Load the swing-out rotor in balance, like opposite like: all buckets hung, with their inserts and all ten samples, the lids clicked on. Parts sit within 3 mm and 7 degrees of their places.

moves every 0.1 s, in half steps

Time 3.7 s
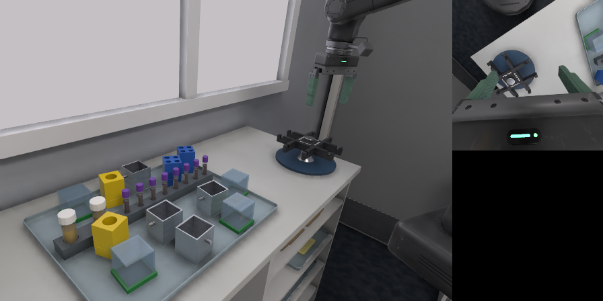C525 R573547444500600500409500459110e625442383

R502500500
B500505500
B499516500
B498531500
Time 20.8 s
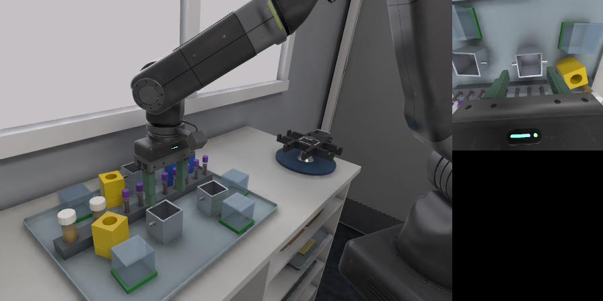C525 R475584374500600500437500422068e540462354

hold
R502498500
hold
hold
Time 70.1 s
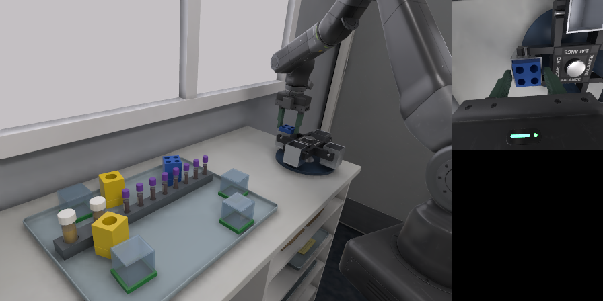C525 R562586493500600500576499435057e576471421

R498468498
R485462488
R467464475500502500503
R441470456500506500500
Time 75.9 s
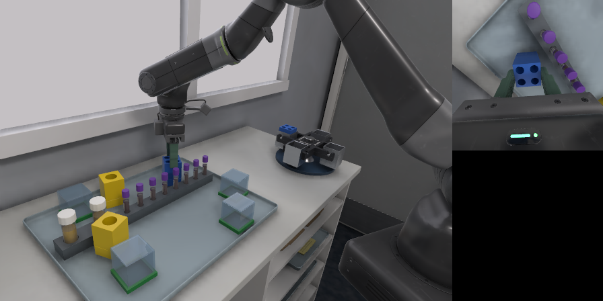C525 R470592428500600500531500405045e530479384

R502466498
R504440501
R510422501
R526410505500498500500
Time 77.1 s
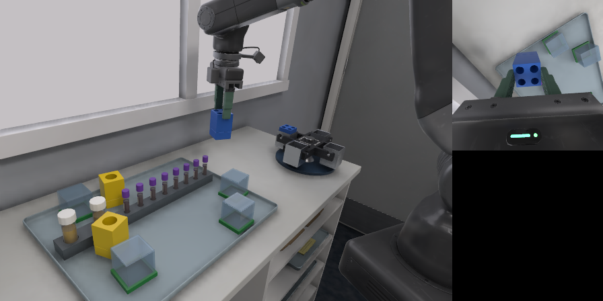C525 R504558438499600500541500409045e562454381

R605488528500484498500
R603492528500484498500
R603496528500484500500
R603500528500484500500
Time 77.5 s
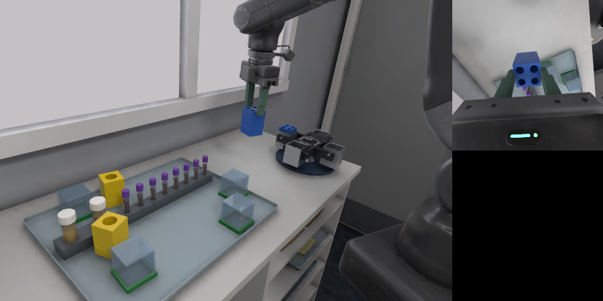C525 R526557444500600500552500415045e573449381

R603502528500484500500
R603504530502482498500
R603506528502482498500
R601508528500484500500
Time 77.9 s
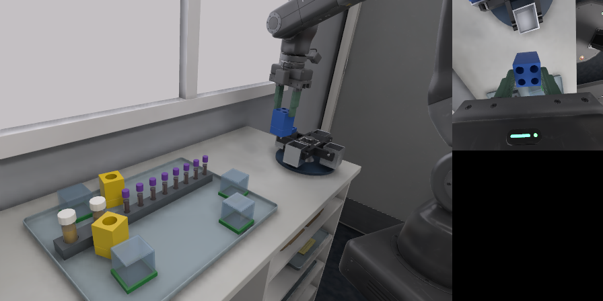C525 R549558451500600500563500422045e582447382

R601510528500486500500
R601512528500488498500
R601514528500490498500
R601516528500490498500
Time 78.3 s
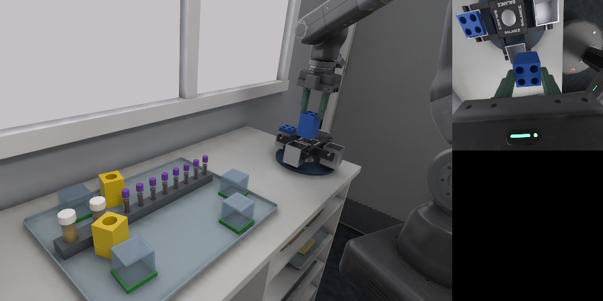C525 R571561457500600500570500429045e589447385

R599518527500492498500
R592520524500494500500
R580520521500496500500
R558516516502496498500
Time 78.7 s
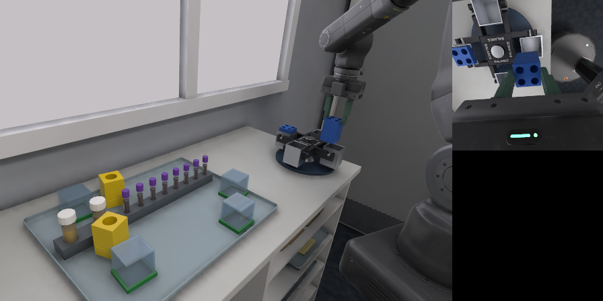C525 R591565463500600499574500432045e595448391

R537510509
R516504502
R504500499500500500500
hold
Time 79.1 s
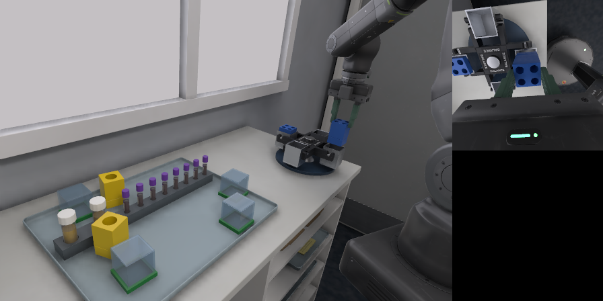C525 R596567464500600500574500433045e596449393

hold
hold
hold
R496498497
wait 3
R500506498500498500500
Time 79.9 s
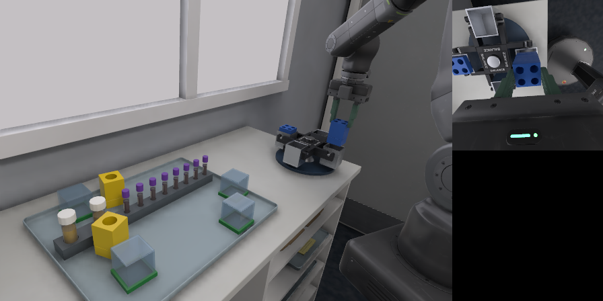C525 R595567464500600500574500433045e596449393

R500514498
R500520500
R500522500
R500528498
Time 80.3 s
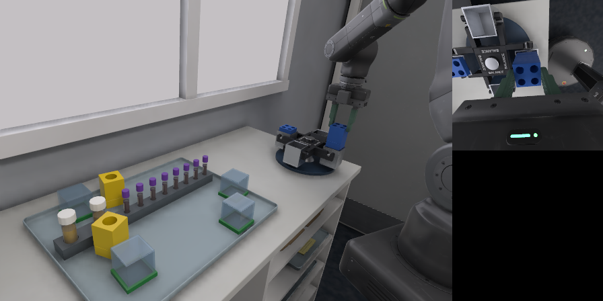C525 R595571464501600500575499434045e595450396

R500536498
R501548496
R501558496
R501556496
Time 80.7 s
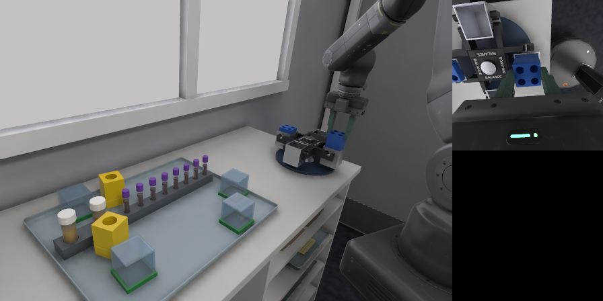C525 R595578464500600501575500434045e594452401

R501548496
R501534496
hold
hold
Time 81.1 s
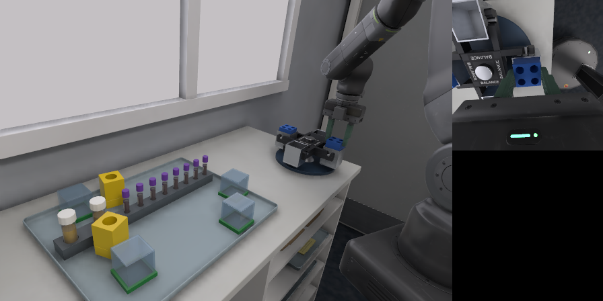C525 R595583464500600501575500434045e593454404

hold
R501520496
R503528494
R503530494
R503528494
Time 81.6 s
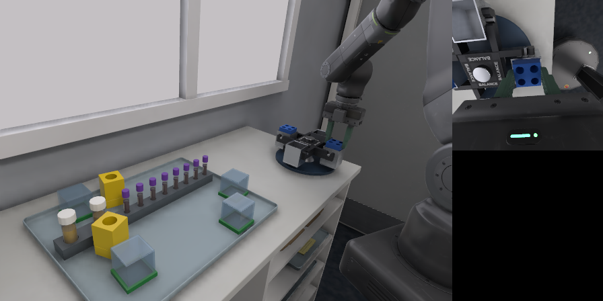C525 R595585464500600501575500434045e593455405

R503524496
R501518496
R501510496
R501502496
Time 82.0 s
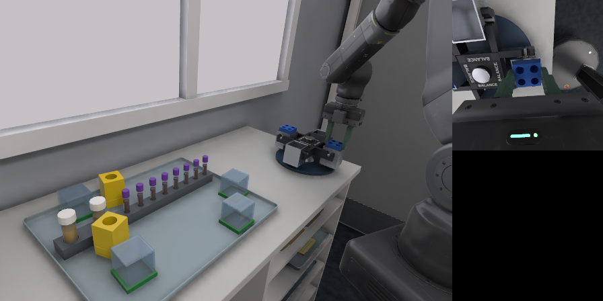C525 R595586464500600500575500434045e593455405

hold
R501500496
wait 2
R501502496498500500512
hold
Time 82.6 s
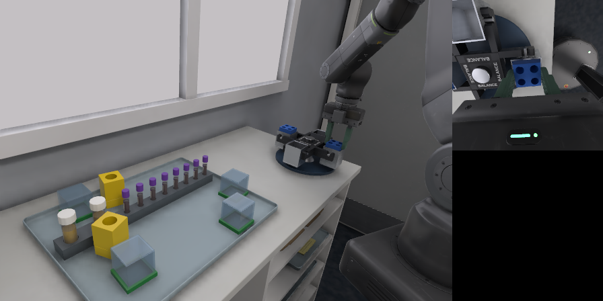C525 R595586464501600500575499434047e593455405

hold
R500500498
hold
hold
R500484498
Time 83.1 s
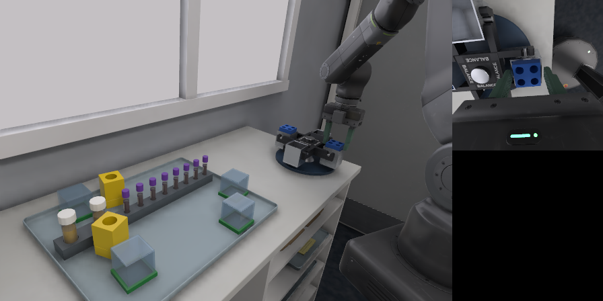C525 R595586464501600499575499434057e593456406

R496470497
R483464492
R464468483500500500503
R437474472
